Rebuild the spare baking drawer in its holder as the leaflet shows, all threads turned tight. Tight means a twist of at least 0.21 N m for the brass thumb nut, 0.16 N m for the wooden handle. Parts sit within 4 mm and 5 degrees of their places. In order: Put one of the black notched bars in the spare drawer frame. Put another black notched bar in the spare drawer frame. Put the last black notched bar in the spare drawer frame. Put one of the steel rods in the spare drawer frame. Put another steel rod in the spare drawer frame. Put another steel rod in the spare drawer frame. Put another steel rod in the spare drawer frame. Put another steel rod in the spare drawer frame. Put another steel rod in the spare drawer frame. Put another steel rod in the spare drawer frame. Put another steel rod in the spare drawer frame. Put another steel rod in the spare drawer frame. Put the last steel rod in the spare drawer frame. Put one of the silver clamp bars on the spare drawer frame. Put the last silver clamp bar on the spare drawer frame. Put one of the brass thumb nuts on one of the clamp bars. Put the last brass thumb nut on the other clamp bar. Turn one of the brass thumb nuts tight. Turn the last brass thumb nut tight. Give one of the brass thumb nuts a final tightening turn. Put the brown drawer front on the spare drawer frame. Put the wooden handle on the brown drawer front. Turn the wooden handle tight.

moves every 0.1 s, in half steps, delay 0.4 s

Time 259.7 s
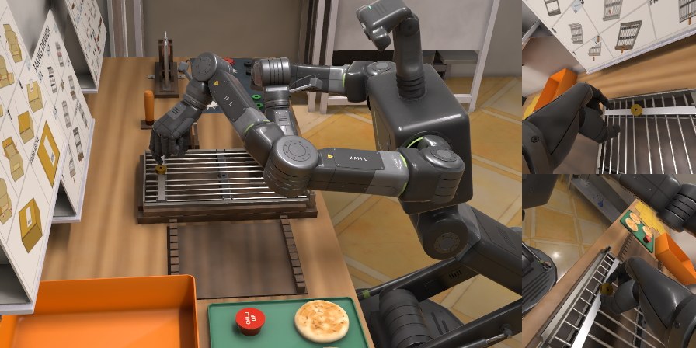C533 R529729617500600500521500402011t515529624i515566625m507545563r490543556l478542551e518713710 L460716600501600499580500560023t515480624i515427625m506456574r490459566l479461560e527688556

Rt501507499i501490497 L502536499
L503530498500500500500
L502516499
hold
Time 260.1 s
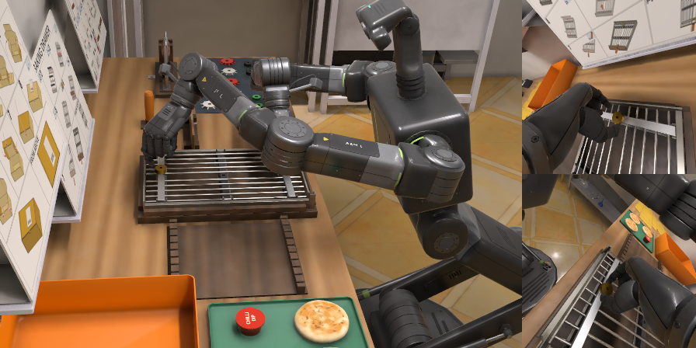C533 R529729617500600500521500402011t515530624i515566625m507545563r490543556l478542551e518713710 L454723608500600500570500571023t515480624i515427625m506456574r490459566l479461560e526687568

hold
hold
hold
hold
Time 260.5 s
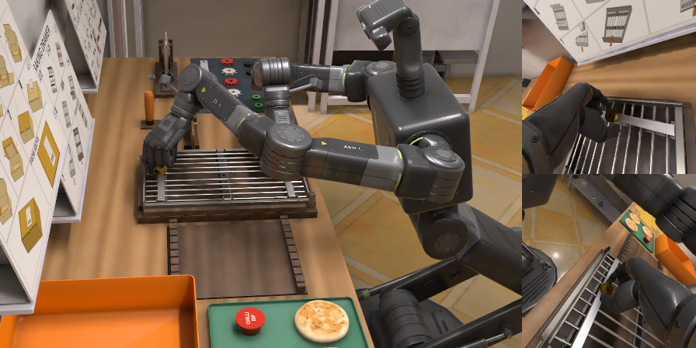C533 R529729617500600500521500402011t515530624i515566625m507545563r490543556l478542551e518713710 L454729608500600500571500571023t515480624i515427625m506456574r490459566l479461560e526690567

L503498498
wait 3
R502500499500504500500t500510497i502487496 L502496499500502500500t500495500i500503500
R502502499500506500500t500511497i502486496 L503496498500506500500
R502502499500508500500 L503496498500508500500i500503500
R502500499501514502500t501512497 L502498499500514500500t500497500i500503500
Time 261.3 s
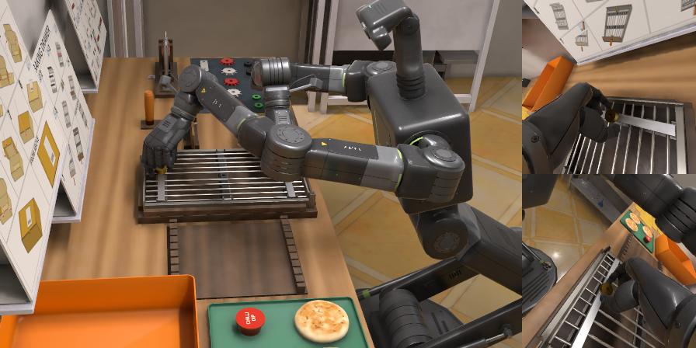C533 R529729617500600500521500402011t515530624i515566625m507545563r490543556l478542551e518713710 L454729607500600500570500571023t515480624i515427625m506456574r490459566l479461560e526691567

R502500499501548502500 L502498499500548500500t500497500i500503500
R502502499500586500500 L502498499500584500500t500497500e509508414
R502500499500604500500 L502496496501602502500t499497500i499503500
R502500499500610500500 L503496498501610502500t499499500i499503500
